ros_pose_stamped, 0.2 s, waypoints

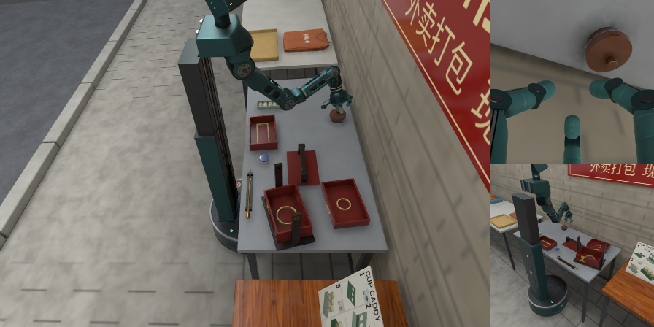R 590 195 971, 34 29 -89, -3 95 30, 43, tips 0 -30 153, 26 15 152, -26 15 152. Base. Camera 287 -1194 2121, -13 64 -75, 99 9 -10
pose: {position: {x: 0.5899, y: 0.1951, z: 0.9713}, orientation: {x: 0.013, y: 0.973, z: 0.153, w: 0.173}}
gripper: {position: 0.0433}
thumb: {thumb_x: 0.0000, thumb_y: -0.0296, thumb_z: 0.1526}
index: {index_x: 0.0261, index_y: 0.0151, index_z: 0.1524}
middle: {middle_x: -0.0261, middle_y: 0.0151, middle_z: 0.1522}
base: {forward: 0.0000, left: 0.0000, turn_left: 0.000}

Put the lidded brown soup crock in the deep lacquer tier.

pose: {position: {x: 0.5863, y: 0.1959, z: 0.9737}, orientation: {x: 0.017, y: 0.973, z: 0.151, w: 0.176}}
gripper: {position: 0.0436}
thumb: {thumb_x: 0.0000, thumb_y: -0.0304, thumb_z: 0.1525}
index: {index_x: 0.0262, index_y: 0.0147, index_z: 0.1524}
middle: {middle_x: -0.0270, middle_y: 0.0153, middle_z: 0.1522}
base: {forward: 0.0440, left: 0.0008, turn_left: 0.042}
